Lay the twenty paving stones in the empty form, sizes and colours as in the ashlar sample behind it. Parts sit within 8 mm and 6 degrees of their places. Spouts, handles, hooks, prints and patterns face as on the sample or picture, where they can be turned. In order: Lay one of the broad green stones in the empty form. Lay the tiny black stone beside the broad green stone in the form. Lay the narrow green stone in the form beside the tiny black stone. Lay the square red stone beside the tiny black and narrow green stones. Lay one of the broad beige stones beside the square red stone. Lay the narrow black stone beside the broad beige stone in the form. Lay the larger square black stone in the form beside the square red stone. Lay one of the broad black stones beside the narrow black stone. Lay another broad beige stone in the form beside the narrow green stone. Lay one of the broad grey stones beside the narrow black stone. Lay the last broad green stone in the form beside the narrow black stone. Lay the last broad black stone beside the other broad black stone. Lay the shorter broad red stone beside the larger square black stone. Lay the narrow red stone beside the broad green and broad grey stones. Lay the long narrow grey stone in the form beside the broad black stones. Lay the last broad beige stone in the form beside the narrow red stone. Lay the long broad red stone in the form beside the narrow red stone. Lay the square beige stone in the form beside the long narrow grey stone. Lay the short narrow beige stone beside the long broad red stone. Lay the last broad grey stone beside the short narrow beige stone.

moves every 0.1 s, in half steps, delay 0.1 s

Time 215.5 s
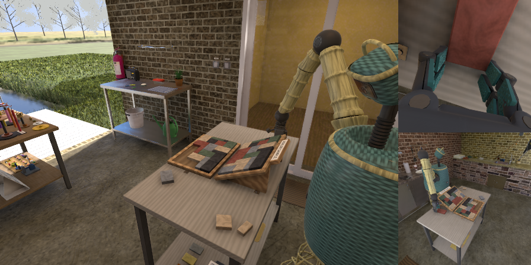C525 R634682571500600500539500592065e654515525

R519498509
R516498506
R512500505500500500514
hold
hold
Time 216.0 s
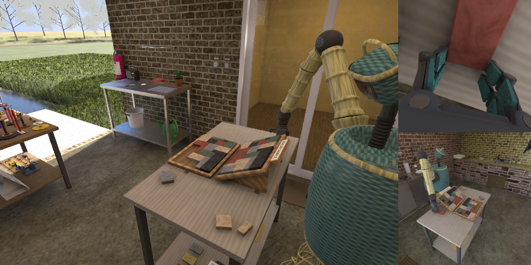C525 R638682573500600500539500592066e657515526

hold
hold
hold
R501482499e515490489
R500464500
R494446500
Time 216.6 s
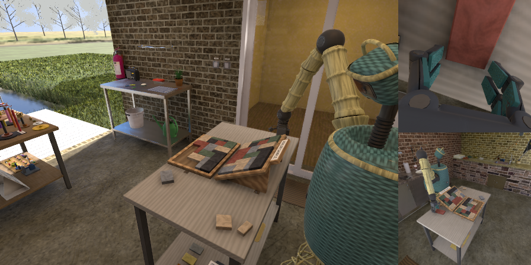C525 R638680573500600500539500592079e658514525

R486438504
R475454510
R465478515
R456502520e481510512
R452512521e476518524
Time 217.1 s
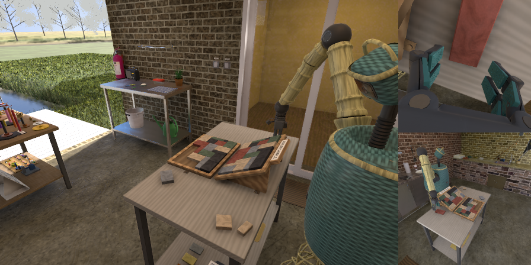C525 R632669575500600500539500592079e658509517

R454520518e469520526
R461520516
R472516510
R483510507
R493504502
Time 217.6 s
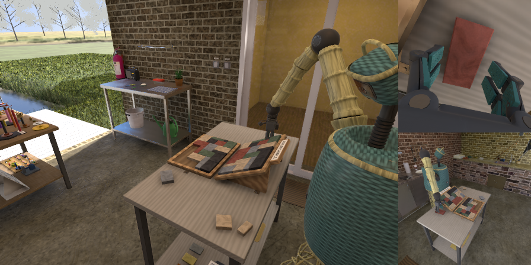C525 R621674580501600500539500592079e650514522

hold
hold
hold
R500508497
R500518497500498500500
R499522499
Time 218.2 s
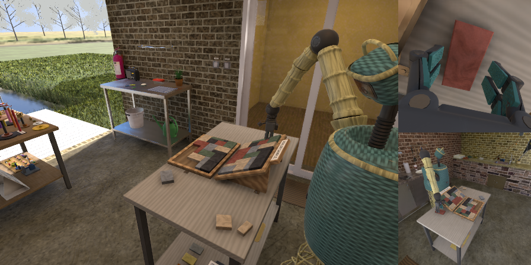C525 R621675580500600500539500592079e649514523

R499522499
R499514499
R499506499
R500502500
hold
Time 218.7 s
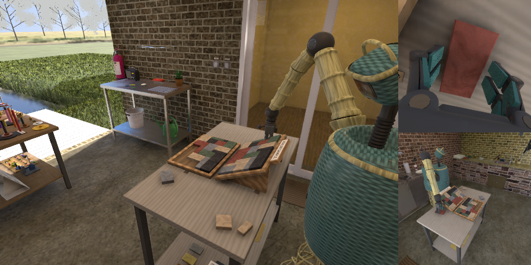C525 R621679580500600500538500592079e648517526

hold
R500498497500500500476
R500498497
hold
hold
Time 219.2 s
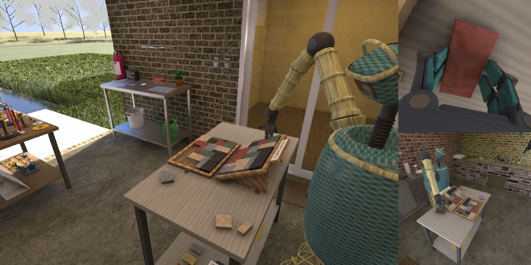C525 R621679580500600500538500592065e648517527

hold
hold
R500490500
R497476500500498500500
R489452501500494500500
R476430503500490500500e522470463
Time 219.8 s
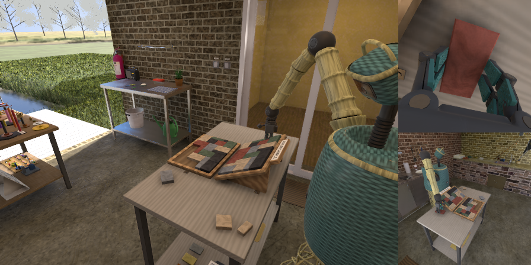C525 R620677580500600499537500593065e648516525

R452418508500482500500
R430420515501476501500
R412436518500472500500e488492487
R402456517500472500500e478506504
R399478514500472500500e468516515
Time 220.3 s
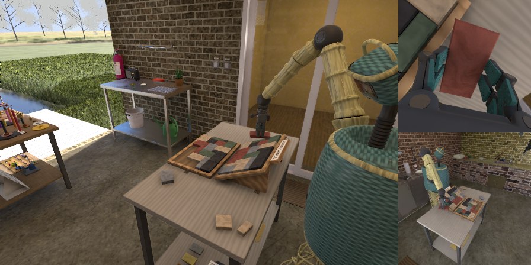C525 R603658583501600500517500599065e650510517

R399490511501472501500
R396496509500472503500
R396496506500472503500
R395498503501472501500e454528521
R397498499500472500500e454528521
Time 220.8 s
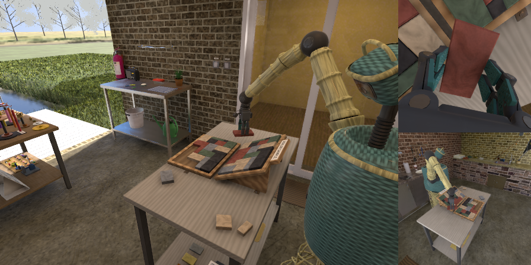C525 R575656586500600500490500600065e638516522

R396496496500472500500e451528518
R398496494500472503500
R399498490500472503500
R399498487501472501500
R397496486501472501500
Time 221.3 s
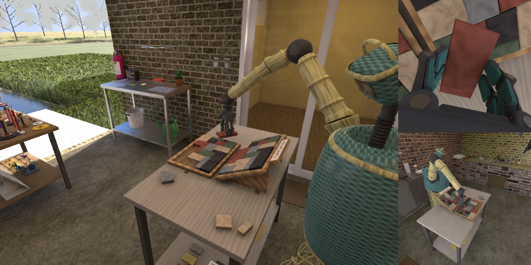C525 R546656584501600500464501593065e623524526

R397496483501472501500e449536509
R401496479500472500500
R401498476499472501500
R399498475500472503500
R401502470501472501500
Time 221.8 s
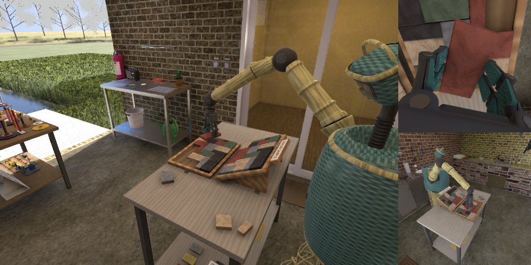C525 R518656578501600500440501580065e608534527

R402516469501472501500e439548499
R403530467499472501500
R413542468499472501500
R427546470501472501500
R451536477501478501500
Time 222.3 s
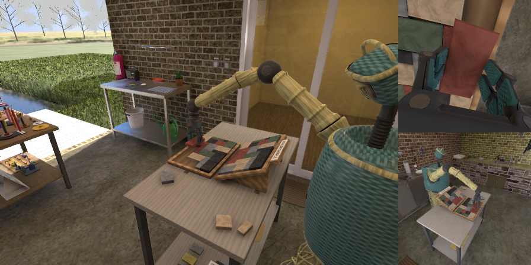C525 R493664570501600500421501561065e590548526

R469520486500486503500
R490506496
hold
hold
hold
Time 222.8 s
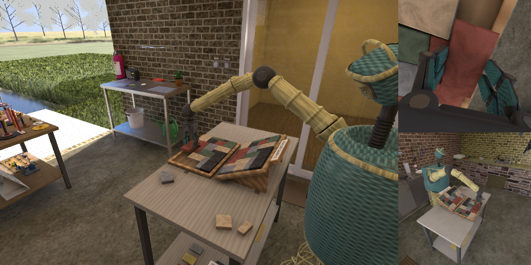C525 R487669568500600500416500554065e584554525

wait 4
R501496499
hold
hold
R500502497
R500508497
R500512500
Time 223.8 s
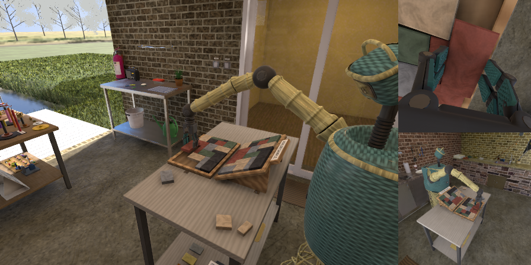C525 R487670567500600500416500554065e584554525

R501512501
R508512500
R513508501
R510506501
R506504500
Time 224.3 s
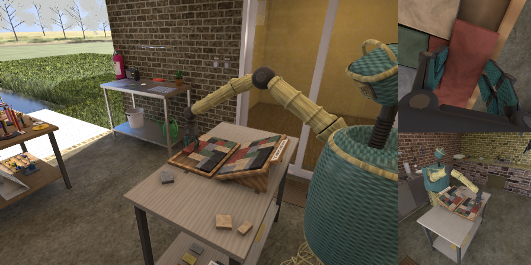C525 R489674568500600500416500554065e584555526

R501502499
R499502499501500499510
hold
hold
hold
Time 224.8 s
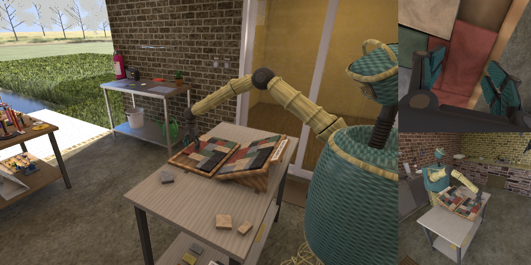C525 R489675568500600500416500554075e583556526

hold
R500500500500500500493
Re506502508
hold
hold
hold
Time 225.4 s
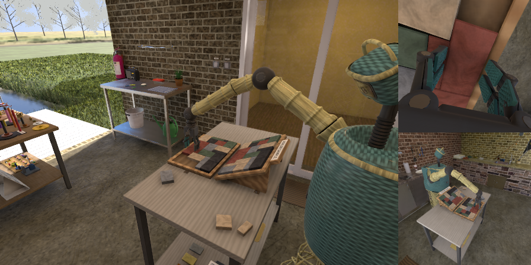C525 R489675568500600500416500554068e584556527

hold
hold
R500490500
R500482497500498500511
R502472489500492500500
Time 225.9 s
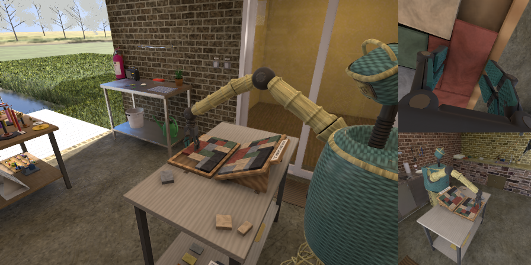C525 R489674568500600500416500554068e584556527

R506470476500486500500
R510476456500478500500
R515488433500470500500
R519494415500466500500
R523498405500464500500e519462482
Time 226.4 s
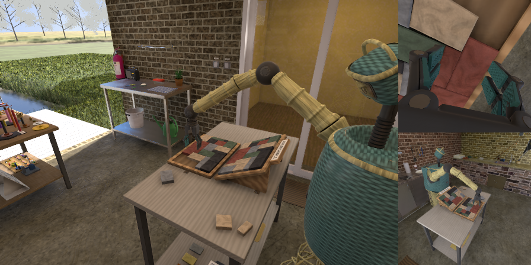C525 R491668558500600501408500539079e588548524

R523498402499464499500e517466483
R523500402499464499500e514468481
R521500401499464499500e512470478
R521500401499464499500e510472480
R521498404500464500500e509474478
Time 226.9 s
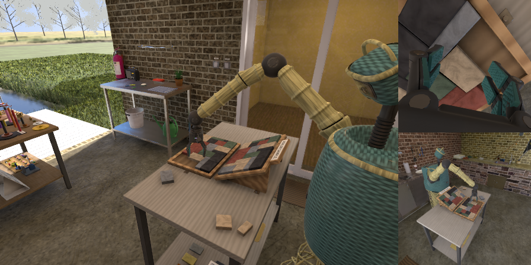C525 R497668532500600501400500506079e592538518

R523500402499464499500e507476477
R523500402499466499500e504478477
R523498402499466499500e504480477
R523498402499464499500e502482477
R523498402500464500500e500484476
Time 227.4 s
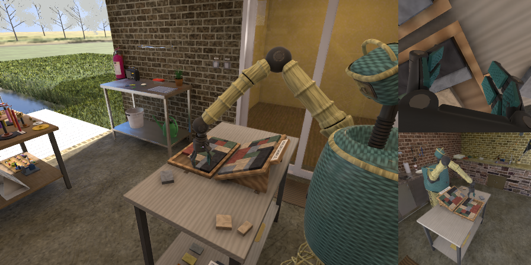C525 R504668505500600501404500472079e594531511

R521500401500464500500e497484476
R521500401499464499500
R521500404499466499500
R524500404499466499500
R523498402497464500500
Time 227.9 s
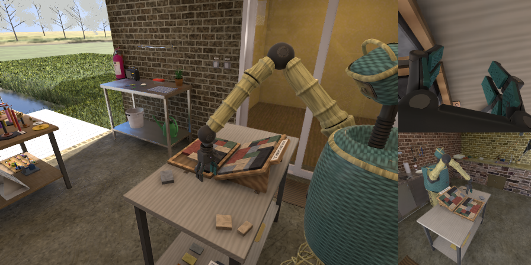C525 R510668478500600501419501441079e592526502

R521500404497464500500e489496477
R521500404500464500500e486498474
R521500404500464500500
R523500402499464499500
R523502402499466499500
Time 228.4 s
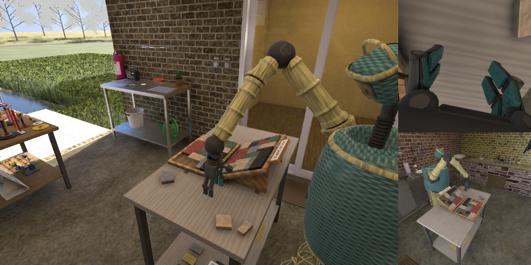C525 R517668451500600501444500417079e589524493

R523508402499466499500e475504462
R521514404500464500500e471510463
R521520414499464501500e468514466
R517522427497466500500e470516471
R511516448499474499500e478514480
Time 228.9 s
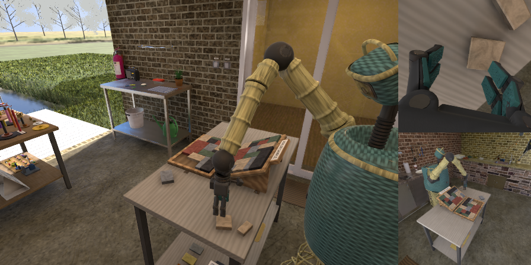C525 R523671425499600501475501403079e582525481

R507510468499484499500e485512490
R502504486499492501500e494506500
Re497502503
hold
hold
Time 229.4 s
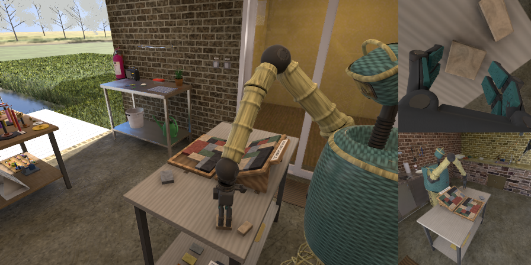C525 R525674417499600500489500401079e579527478

hold
hold
R500508500
R500518500500502500500
R499522499
R500522497
